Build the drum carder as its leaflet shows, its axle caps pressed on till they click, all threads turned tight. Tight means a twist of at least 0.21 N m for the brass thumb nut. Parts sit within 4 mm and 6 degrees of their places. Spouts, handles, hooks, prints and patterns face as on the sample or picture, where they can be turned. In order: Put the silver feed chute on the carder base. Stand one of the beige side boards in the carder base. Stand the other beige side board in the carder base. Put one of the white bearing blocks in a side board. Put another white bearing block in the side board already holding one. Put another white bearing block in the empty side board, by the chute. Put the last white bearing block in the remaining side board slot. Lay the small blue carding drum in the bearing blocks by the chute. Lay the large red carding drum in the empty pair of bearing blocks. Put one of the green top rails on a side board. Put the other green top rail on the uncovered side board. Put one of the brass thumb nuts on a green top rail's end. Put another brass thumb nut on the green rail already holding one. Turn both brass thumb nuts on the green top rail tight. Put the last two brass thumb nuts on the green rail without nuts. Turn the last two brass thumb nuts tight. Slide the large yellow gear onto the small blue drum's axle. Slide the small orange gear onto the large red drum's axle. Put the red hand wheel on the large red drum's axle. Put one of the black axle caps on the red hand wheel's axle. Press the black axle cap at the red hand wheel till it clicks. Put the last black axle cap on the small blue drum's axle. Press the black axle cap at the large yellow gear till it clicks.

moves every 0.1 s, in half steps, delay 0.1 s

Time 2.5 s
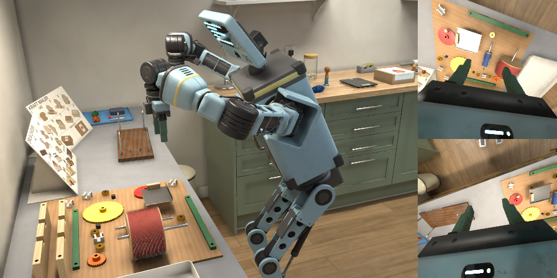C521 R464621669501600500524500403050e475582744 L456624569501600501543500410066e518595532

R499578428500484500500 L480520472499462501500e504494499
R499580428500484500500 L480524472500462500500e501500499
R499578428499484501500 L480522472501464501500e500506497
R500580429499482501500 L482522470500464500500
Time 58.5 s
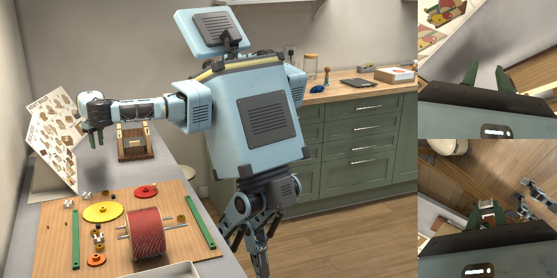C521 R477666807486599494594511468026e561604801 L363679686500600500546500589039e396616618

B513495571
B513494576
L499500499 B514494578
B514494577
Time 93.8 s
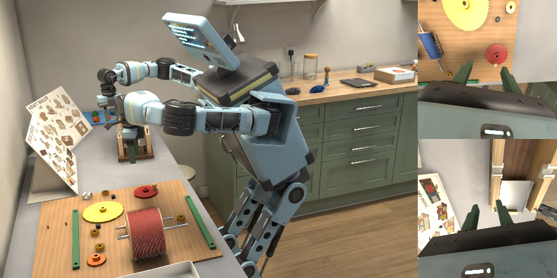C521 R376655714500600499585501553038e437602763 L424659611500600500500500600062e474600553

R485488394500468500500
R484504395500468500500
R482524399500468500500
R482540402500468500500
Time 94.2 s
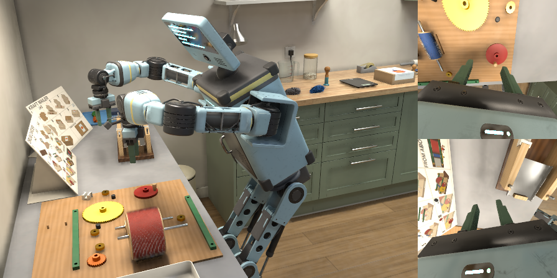C521 R373655691500600500570500571038e428601747 L425659611500600500500500600062e474600553

R482554408499468501500e469514423
R484562412499468501500
R484566415500468500500
R482568416500470500500
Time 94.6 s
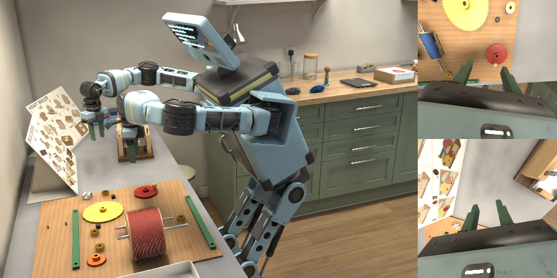C521 R370666674501600500554500584038e422606729 L425659611500600500500500600062e474600553

R482566416499470501500
R484562421499470501500
R486552435501474501500
R490538450500482503500
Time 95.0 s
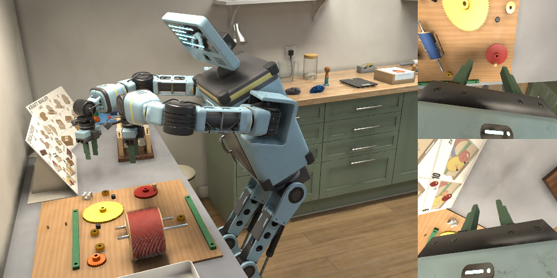C521 R367680657501600500534500594038e420615711 L425659611500600500500500600062e474600553

R495522475499490501500
R499508493
hold
hold
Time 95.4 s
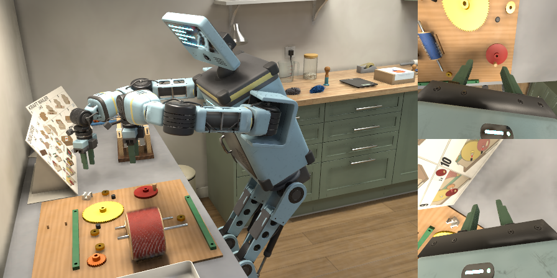C521 R366684652500600499527500596038e420617707 L425659611500600500500500600062e474600553

B500501501
B501505511
B501513527
B502521542
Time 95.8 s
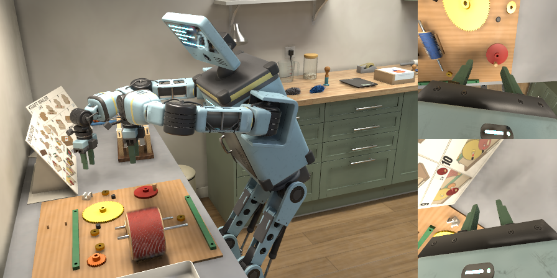C521 R366684648500600499526501597038e419617701 L426659608500600500498500600062e479600548

B502525549
B502523546
B501516532
B500506513
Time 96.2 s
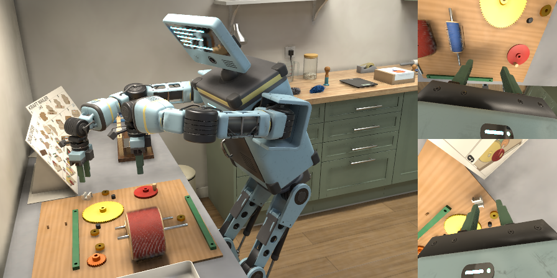C521 R374684612500600500511500599038e417617676 L438659581500600501483499599062e496600532

hold
hold
hold
hold
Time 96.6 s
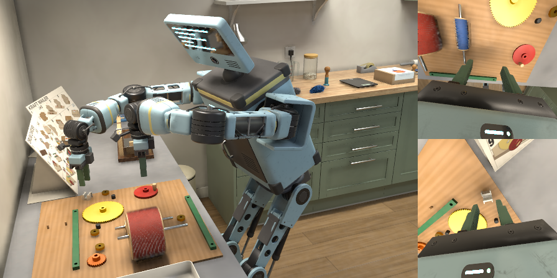C521 R373684614500600499512501599038e417617676 L437659583500600500483500599062e496600533

hold
hold
hold
hold
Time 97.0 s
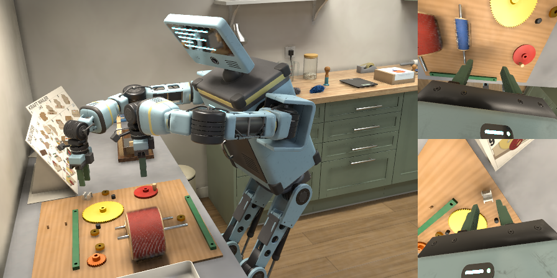C521 R373684613500600499511501599038e417617676 L438659582500600500483500599062e496600533

hold
R500518500 L499514479500498500500
R499536501 L496530456500494500500
R500542500 L492544435500492500500
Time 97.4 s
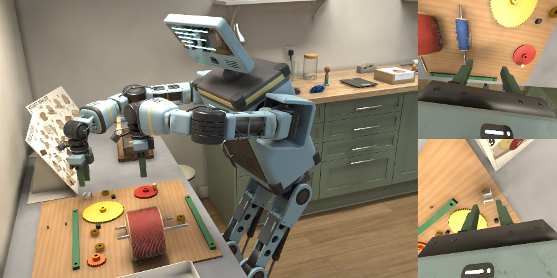C521 R373688613500600499511501599038e417619675 L437662578500600500481500598062e498602530

R499532499 L492552426500490500500
R500518500 L493558425500488500500
R500510500 L495562429500490500500
L493562445500492500500
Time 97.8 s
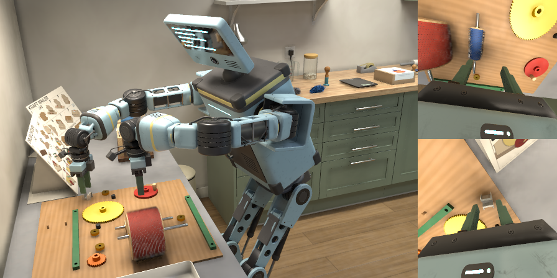C521 R373692613500600499511501599038e417621675 L436673564500600500474500597062e502609525

L495562463500492500500
L497552480500494500500
L500536492
L500520497
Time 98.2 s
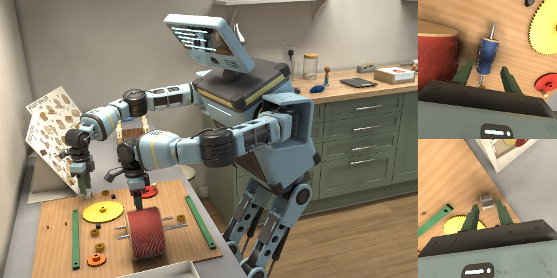C521 R373693613500600499511501599038e417621675 L435684557501600500470500595062e503615524

L500510500
hold
hold
L500500500
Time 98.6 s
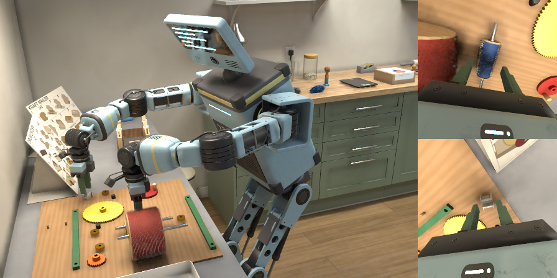C521 R373693613500600499511501599038e417621675 L435686557500600500470500595062e503616524

hold
R500502500 L500502500
R501510499 L501512499500498500500
R501522499 L501522499
R501526499 L501528499
R500526500 L500528500
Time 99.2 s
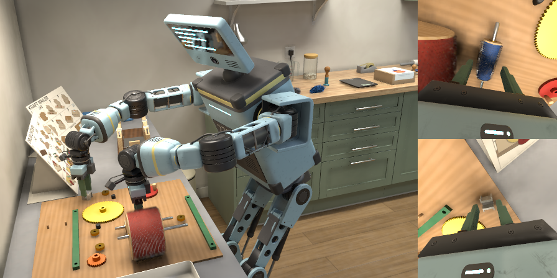C521 R373696613500600499511501599038e418623674 L435690557500600500469500595062e503618524

R500526500 L500528500
R500524500 L500526500
R500514500 L500526500
L500526500
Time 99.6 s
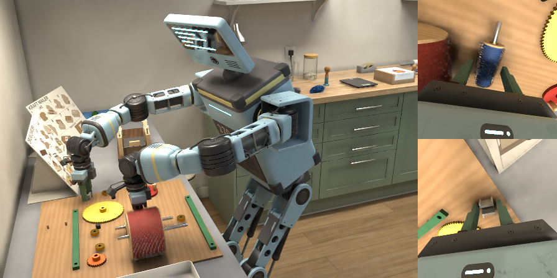C521 R373701613500600499511501599038e418626673 L435696557501600500469500595062e502621524

L500516500e497500503
hold
hold
L500500500
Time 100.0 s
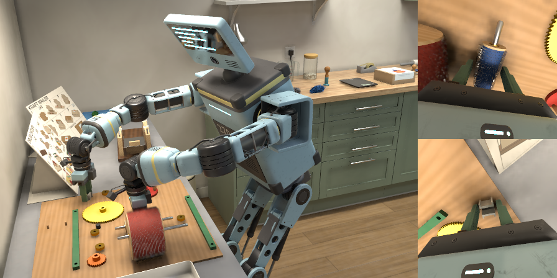C521 R373701613500600499511501599038e418626673 L435698557500600500469500595062e502621525

R500500500500500500462 L500500500500500500460
L500500500500500500460
L500500500500500500460
L500500500500500500490
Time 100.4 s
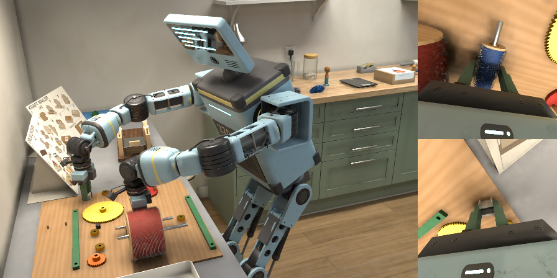C521 R373701613500600499511501599026e418626673 L435698557500600500469500595049e502621525

R500498500 L500498500500500500490
R500486500 L500486500500500500490
R500470500 L500472500
R501456499499506499500 L499462501
R506448494497514500500 L501460504500496500500
